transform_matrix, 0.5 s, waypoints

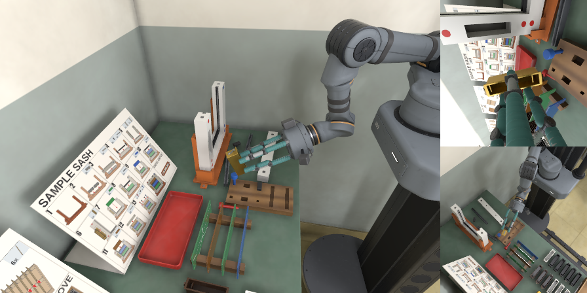R 508 18 927, 90 26 -36, -11 -65 -75, 41. Base. Camera 478 600 1468, 14 -76 -64, -99 -15 -3
matrix: 0.425 -0.115 0.898 0.508 -0.716 -0.650 0.256 0.018 0.554 -0.752 -0.358 0.927; gripper: 0.041
base: 0.000 0.000 0.000

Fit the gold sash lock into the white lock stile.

matrix: -0.023 -0.056 0.998 0.566 -0.862 -0.505 -0.048 -0.042 0.507 -0.861 -0.036 0.929; gripper: 0.031
